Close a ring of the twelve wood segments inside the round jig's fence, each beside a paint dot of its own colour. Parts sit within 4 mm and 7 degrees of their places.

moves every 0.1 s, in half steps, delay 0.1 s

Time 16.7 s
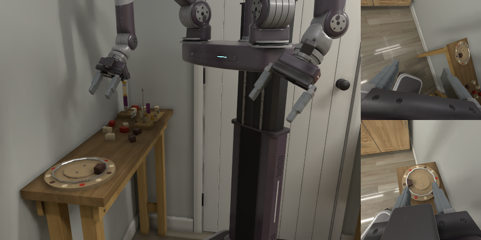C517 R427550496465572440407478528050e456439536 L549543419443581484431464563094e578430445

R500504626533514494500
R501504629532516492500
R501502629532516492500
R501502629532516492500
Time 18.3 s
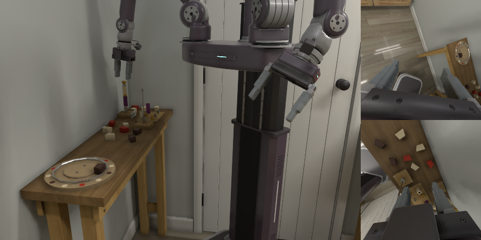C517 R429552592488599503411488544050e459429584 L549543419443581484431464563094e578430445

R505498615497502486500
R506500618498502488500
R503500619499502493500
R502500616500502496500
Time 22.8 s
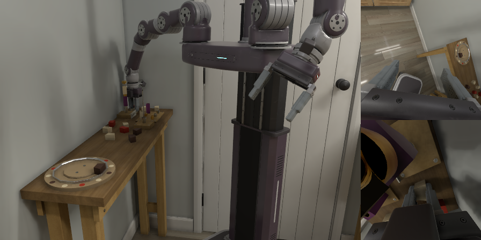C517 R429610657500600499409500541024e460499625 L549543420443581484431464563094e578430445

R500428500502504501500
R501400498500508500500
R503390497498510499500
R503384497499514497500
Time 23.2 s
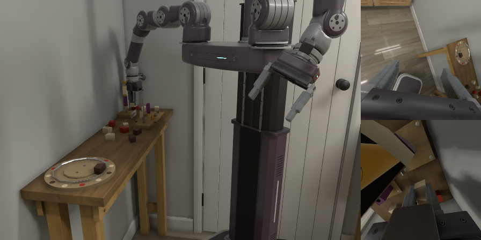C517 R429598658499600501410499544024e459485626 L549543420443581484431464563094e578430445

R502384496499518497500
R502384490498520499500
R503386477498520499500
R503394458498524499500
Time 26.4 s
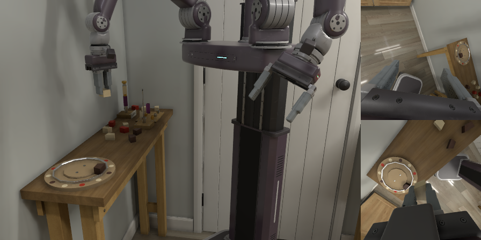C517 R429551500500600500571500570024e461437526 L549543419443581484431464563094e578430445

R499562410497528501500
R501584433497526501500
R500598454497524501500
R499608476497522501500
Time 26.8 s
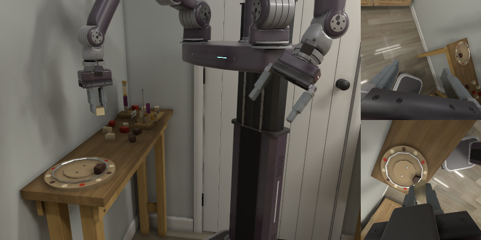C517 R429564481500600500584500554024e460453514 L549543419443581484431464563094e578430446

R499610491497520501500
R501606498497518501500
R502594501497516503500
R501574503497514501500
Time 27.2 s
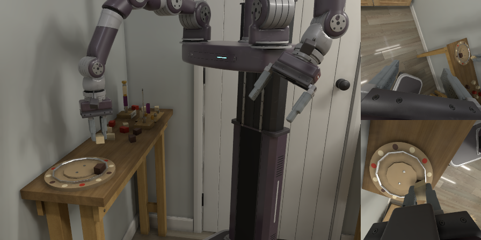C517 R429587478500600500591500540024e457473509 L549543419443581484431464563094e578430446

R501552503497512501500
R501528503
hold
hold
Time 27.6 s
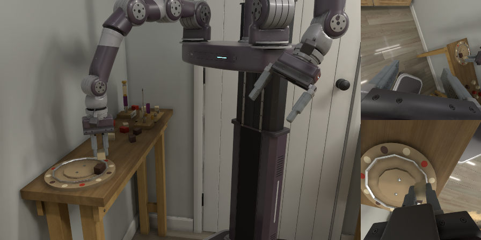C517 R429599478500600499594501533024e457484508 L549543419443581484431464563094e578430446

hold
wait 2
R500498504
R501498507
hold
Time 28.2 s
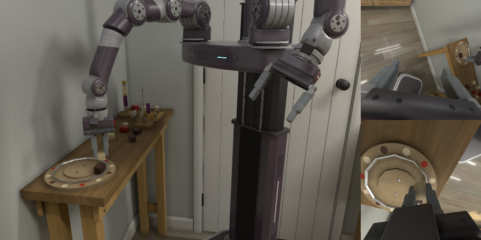C517 R429599478499600498594501533024e457484508 L549543419443581484431464563094e578430445

R501498503
hold
R501500503
R502512501
R503524499
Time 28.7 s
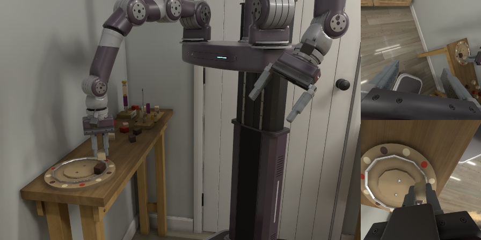C517 R429599478499600498594501533024e457485508 L549543419443581484431464563094e578430445

R501528498497500501500
R496526498
R498522499
R500516500
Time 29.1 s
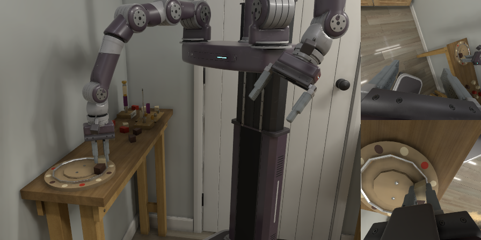C517 R429604477499600498594501533024e457490508 L549543419443581484431464563094e578430446

hold
R499500502
hold
hold
R501500503500500500510
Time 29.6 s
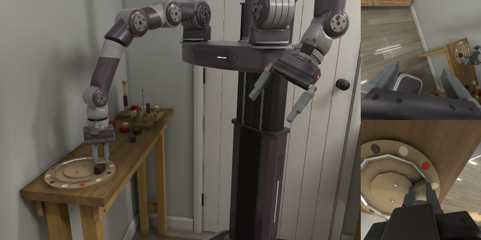C517 R429607477499600498594502533024e457492508 L549543419443581484431464563094e578430445

R501500503500500500509
hold
hold
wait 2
R499464502500500500511
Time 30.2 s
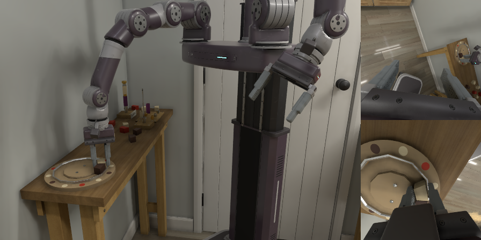C517 R429607477499600498594502533033e457493508 L549543419443581484431464563094e578430445

R499430502499498502500
R499404502498494504500
R503394503498488504500
R501386503495482507500
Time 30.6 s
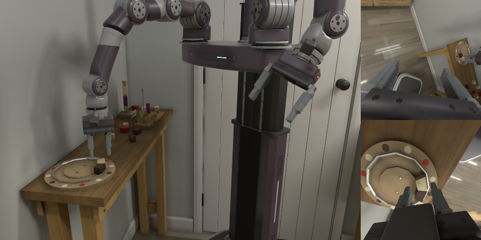C517 R429595477498600497594503535044e457480508 L549543419443581484431464563094e578430445

R500386504494478508500
R499388513493476512500
R501392524492472514500
R506402546491472516500
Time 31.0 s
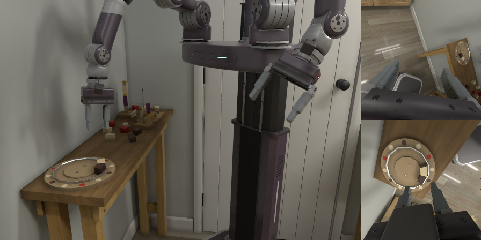C517 R429569478490599490586514550044e462451514 L549543419443581484431464563094e578430445

R509414565490472518500
R514436584491474520500
R515456598493476521500
R515474607496478524500
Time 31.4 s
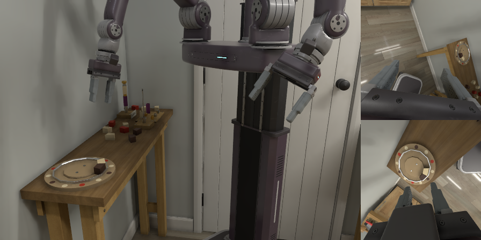C517 R431552492478596480571529564044e466434527 L549543419443581484431464563094e578430445

R515488611497480527500
R514494615501484529500
R517496614503488529500
R517496614507492529500
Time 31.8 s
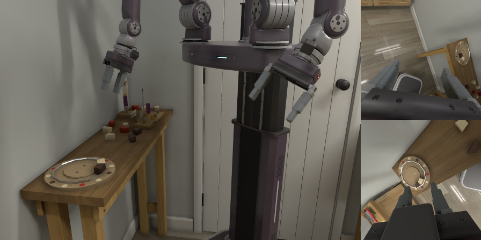C517 R433550512465590475557542571044e466430536 L549543419443581484431464563094e578430445

R515496613510498528500
R514498615512504527500
R515498617516508524500
R516498620523516518500
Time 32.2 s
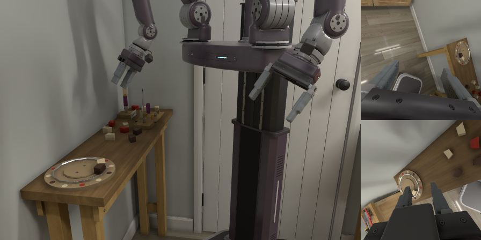C517 R436549539446582481545548576044e459434550 L549543419443581484431464563094e578430445

R517500623527522509500
R519502623529528499500
R521502618528530495500
R519500597523526492500
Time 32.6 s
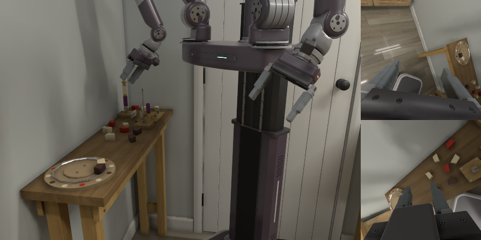C517 R440549562440580501553538576044e457436559 L549543419443581484431464563094e578430445

R515500576517520492500
R512500564512518492500
R513500566512520492500
R516500585514524488500
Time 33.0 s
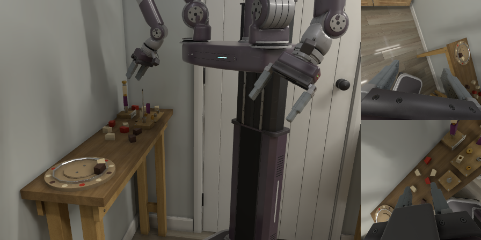C517 R443549579447582520566525571044e457435568 L549543419443581484431464563094e578430445

R522500607514530487500
R526502618513534486500
R526502618511534485500
R524500617511534485500
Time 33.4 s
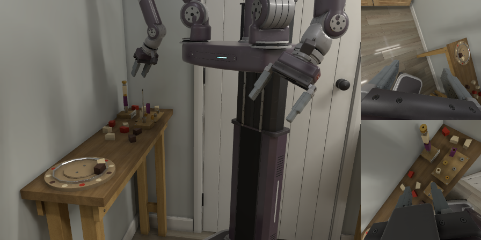C517 R447550599460584537580513558044e460433581 L549543419443581484431464563094e578430445

R525498615508532486500
R525498613505532489500
R526498611503530493500
R524500612502530494500
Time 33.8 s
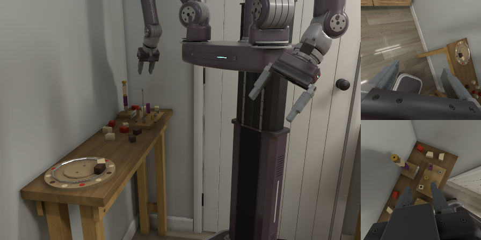C517 R453550623477585548592503539044e466431596 L549543419443581484431464563094e578430445

R524502612502528496500
R523512610501526498500
R522522607503524499500
R519542597502522501500
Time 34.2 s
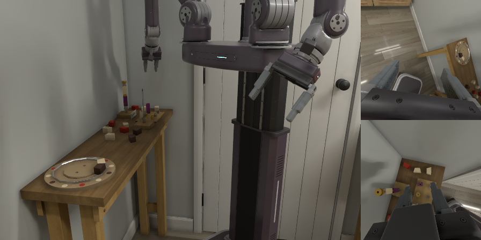C517 R458551646489585551598501520044e472433608 L549543420443581484431464563094e578430445

R517564583502518501500
R512584559500512500500
R507598540500508500500
R504606521
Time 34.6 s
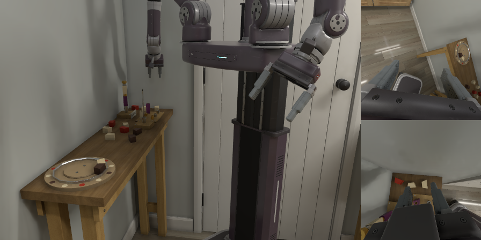C517 R461564664496585552600500507044e472447621 L549543420443581484431464563094e578430445

R501608507
R500602500
R499590497
R499570497e500574496 Le501500498
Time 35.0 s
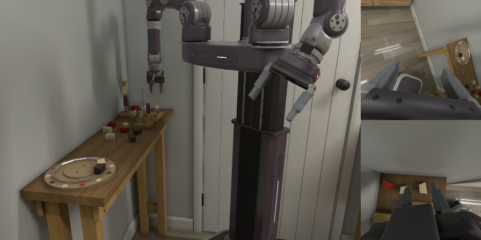C517 R462586667497585552600500505044e469468629 L549543420443581484431464563094e578430445

R500550496
R500526496
hold
hold
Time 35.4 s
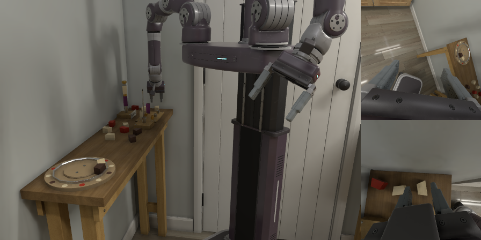C517 R461598667497585552600500505044e469480628 L549543420443581484431464563094e578430445

hold
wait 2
R500498496
hold
hold
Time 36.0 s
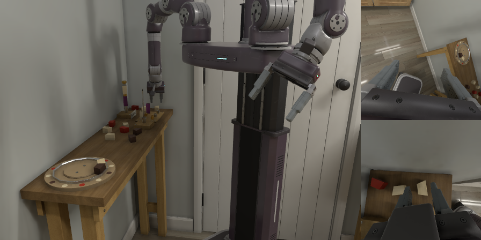C517 R461598667497585552600501505044e469480628 L549543420443581484431464563094e578430445

hold
R501514507503502499500
R501530513503504499495
R501538513
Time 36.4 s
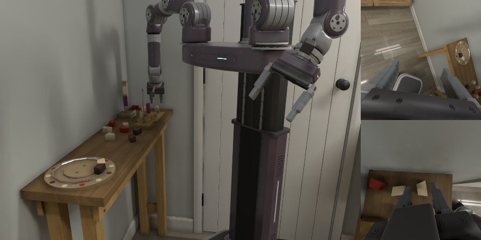C517 R461600668498585553600500504041e469481628 L549543420443581484431464563094e578430445

R501534507500502500496
R501524503
R500514500
hold
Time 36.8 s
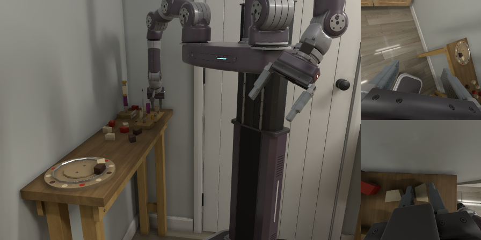C517 R461607669498585553600500503035e469489629 L549543420443581484431464563094e578430445

hold
R501498498500500500465
hold
hold
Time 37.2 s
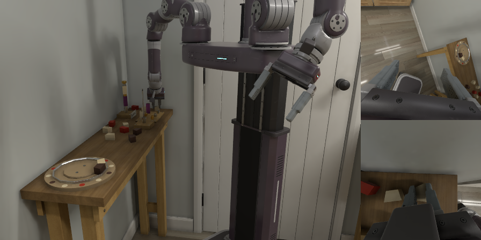C517 R461607669498585553600500503024e469490629 L549543420443581484431464563094e578430445

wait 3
R500466500500498500500
R498430499500494500500
R498404499500488500500
R500392496500486500500
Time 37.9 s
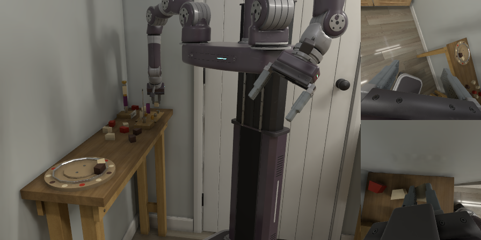C517 R461595669496585553600500508024e470478629 L549543420443581484431464563094e578430445

R498386490500482500500
R493388480500480500500
R484398461500476500500
R478410440498474499500
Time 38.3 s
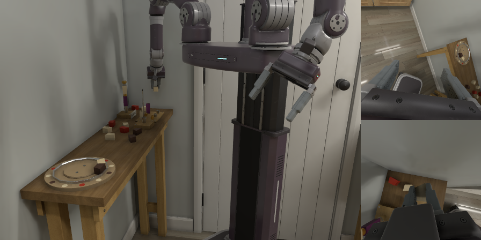C517 R460575666489584552598500520024e474460626 L549543420443581484431464563094e578430445

R469430419498474499500
R465450404500472500500
R462472397500470500500
R461488392498468499500
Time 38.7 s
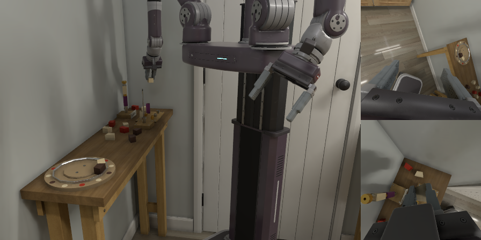C517 R453561646478584549591500541024e471443611 L549543419443581484431464563094e578430445

R460496389498466499500
R459498387497464501500e457496447
R459500387497464501500
R461500388497462501500
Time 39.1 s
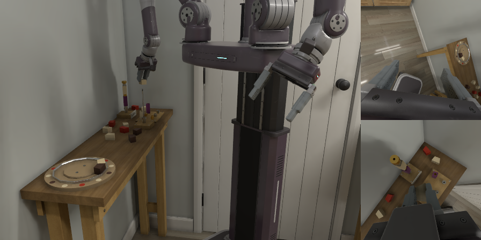C517 R445560626469585543580499560024e465442603 L549543419443581484431464563094e578430445

R461500388499462502500
R463498388499462502500
R463498388498460499500
R464500387498460499500
